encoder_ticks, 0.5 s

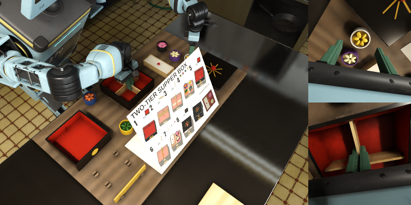R joints 134 6 -108 104 -91 74 107, 447 29 47, 17 -3 -98, -17 -98 0, 4. L joints 131 44 -99 75 -83 89 -129, 611 335 108, 0 1 -100, 34 -94 -1, 74. Torso joints 348. Base. Camera 916 -600 1000, -28 51 -81, 88 48 0
3577,2116,818,3227,1016,2887,3266,4,3535,2551,917,2905,1101,3065,576,74,348,0,0,2048

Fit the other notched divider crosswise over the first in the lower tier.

3573,2115,815,3226,1010,2884,3268,0,3535,2551,917,2905,1101,3065,576,74,348,0,0,2048
